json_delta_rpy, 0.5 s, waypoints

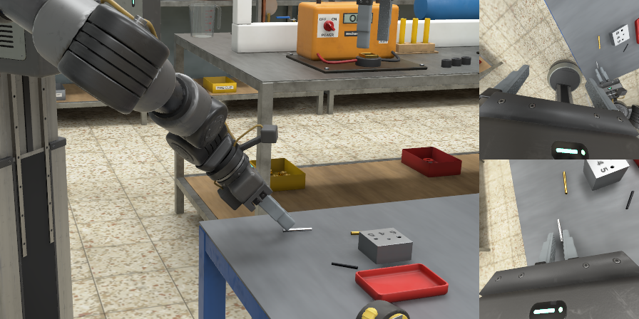R 492 -20 23, 55 44 -71, 62 -78 0, 16. L 551 218 299, 0 0 -100, 0 -100 0, 110. Camera 930 -1075 467, -42 86 -29, 89 45 2

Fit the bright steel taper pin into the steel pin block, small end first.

{"right": {"position": {"x": 0.2, "y": -0.3, "z": -8.0}, "rotation": {"roll": 0.1, "pitch": -0.1, "yaw": -0.1}}, "left": {"position": {"x": -0.5, "y": -0.2, "z": 0.1}}}
